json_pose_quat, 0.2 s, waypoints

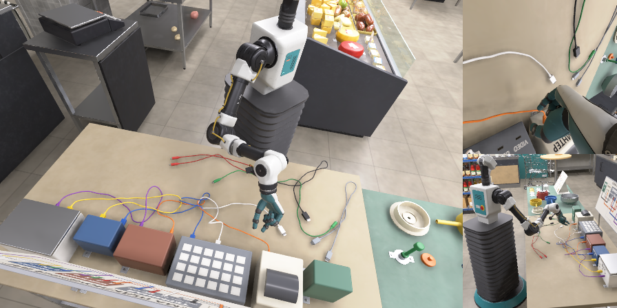R 483 -496 75, 32 -78 -54, 44 63 -64, 16, tips 15 25 125, 16 70 126, 6 43 74, -10 41 66, -22 39 59. Base. Camera 688 -861 910, -48 45 -75, 62 78 7
{"arm": {"position": [0.483, -0.496, 0.075], "rotation": [0.248, 0.134, 0.868, -0.408], "gripper": 0.016, "thumb": [0.015, 0.025, 0.125], "index": [0.016, 0.070, 0.126], "middle": [0.006, 0.043, 0.074], "ring": [-0.010, 0.041, 0.066], "little": [-0.022, 0.039, 0.059]}, "base": [0.000, 0.000, 0.000]}

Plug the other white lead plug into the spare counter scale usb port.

{"arm": {"position": [0.491, -0.464, 0.075], "rotation": [0.285, 0.140, 0.887, -0.335], "index": [0.015, 0.070, 0.125], "middle": [0.006, 0.043, 0.075], "ring": [-0.010, 0.040, 0.065], "little": [-0.021, 0.039, 0.059]}}
